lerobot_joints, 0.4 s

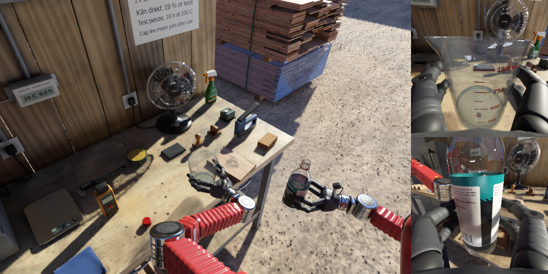R joints 39 32 -56 87 142 -33 -4, 546 22 1024, 26 97 -1, 97 -26 -1, 65, tips 18 -42 147, 18 39 146, -18 39 146, -18 -42 146. L joints 55 43 -85 94 -26 -95 -162, 633 387 1027, 75 66 0, 66 -75 1, 114, tips 18 63 148, 18 -67 148, -18 -60 147, -18 60 147. Torso joints 533. Camera -101 345 1822, 77 3 -64, 5 -100 0
{"right_j1.pos": 38.5, "right_j2.pos": 32.2, "right_j3.pos": -56.2, "right_j4.pos": 86.9, "right_j5.pos": 141.7, "right_j6.pos": -32.7, "right_j7.pos": -4.4, "right_grip.pos": 52, "right_thumb_x.pos": 18.4, "right_thumb_y.pos": -42.3, "right_thumb_z.pos": 146.5, "right_index_x.pos": 18.4, "right_index_y.pos": 38.8, "right_index_z.pos": 146.2, "right_middle_x.pos": -18.4, "right_middle_y.pos": 39.1, "right_middle_z.pos": 146.3, "right_ring_x.pos": -18.4, "right_ring_y.pos": -41.6, "right_ring_z.pos": 146.4, "left_j1.pos": 55.5, "left_j2.pos": 43.4, "left_j3.pos": -85.5, "left_j4.pos": 94.0, "left_j5.pos": -26.4, "left_j6.pos": -95.2, "left_j7.pos": -161.7, "left_grip.pos": 90, "left_thumb_x.pos": 18.4, "left_thumb_y.pos": 63.3, "left_thumb_z.pos": 147.9, "left_index_x.pos": 18.4, "left_index_y.pos": -66.7, "left_index_z.pos": 148.1, "left_middle_x.pos": -18.4, "left_middle_y.pos": -60.3, "left_middle_z.pos": 147.0, "left_ring_x.pos": -18.4, "left_ring_y.pos": 60.3, "left_ring_z.pos": 146.8, "t1.pos": 533.5}

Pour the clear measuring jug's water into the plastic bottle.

{"right_j1.pos": 38.5, "right_j2.pos": 32.2, "right_j3.pos": -56.2, "right_j4.pos": 86.9, "right_j5.pos": 141.7, "right_j6.pos": -32.7, "right_j7.pos": -4.4, "right_grip.pos": 40, "right_thumb_x.pos": 18.4, "right_thumb_y.pos": -29.9, "right_thumb_z.pos": 144.6, "right_index_x.pos": 18.4, "right_index_y.pos": 15.3, "right_index_z.pos": 141.3, "right_middle_x.pos": -18.4, "right_middle_y.pos": 13.9, "right_middle_z.pos": 140.6, "right_ring_x.pos": -18.4, "right_ring_y.pos": -14.6, "right_ring_z.pos": 141.3, "left_j1.pos": 54.7, "left_j2.pos": 55.9, "left_j3.pos": -88.8, "left_j4.pos": 113.7, "left_j5.pos": -33.1, "left_j6.pos": -86.5, "left_j7.pos": -159.1, "left_grip.pos": 78, "left_thumb_x.pos": 18.4, "left_thumb_y.pos": 46.1, "left_thumb_z.pos": 149.7, "left_index_x.pos": 18.4, "left_index_y.pos": -43.6, "left_index_z.pos": 153.1, "left_middle_x.pos": -18.4, "left_middle_y.pos": -31.1, "left_middle_z.pos": 147.9, "left_ring_x.pos": -18.4, "left_ring_y.pos": 29.6, "left_ring_z.pos": 147.8, "t1.pos": 533.5}
